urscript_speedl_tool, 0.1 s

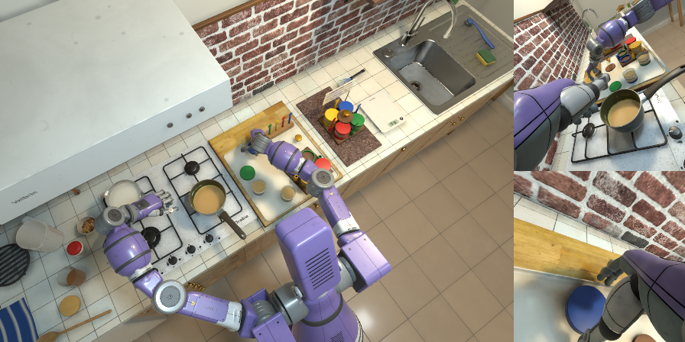R 0 1351 722, 0 100 0, -13 0 99, 86, tips 15 -3 124, 24 97 125, 6 97 125, -10 40 66. L -345 1111 313, 8 100 5, -66 9 -75, 0, tips 65 -95 80, 23 -80 105, 5 -84 111, -13 -79 106. Base. Camera 1411, 1 92 40, 100 -1 0

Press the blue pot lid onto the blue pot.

speedl(in_tool([0.000, 0.000, 0.000, 0.00, 0.00, 0.00]), a=5) # right
rq_move(27) # right
set_thumb([0.000, 0.000, 0.000]) # right
set_index([0.000, 0.000, 0.000]) # right
set_middle([0.000, 0.000, 0.000]) # right
set_ring([0.000, 0.000, 0.000]) # right
speedl(in_tool([0.000, 0.000, 0.000, 0.00, 0.00, 0.00]), a=5) # left
rq_move(255) # left
set_thumb([0.000, 0.000, 0.000]) # left
set_index([0.000, 0.000, 0.000]) # left
set_middle([0.000, 0.000, 0.000]) # left
set_ring([0.000, 0.000, 0.000]) # left
set_base([0.000, 0.000, 0.00])
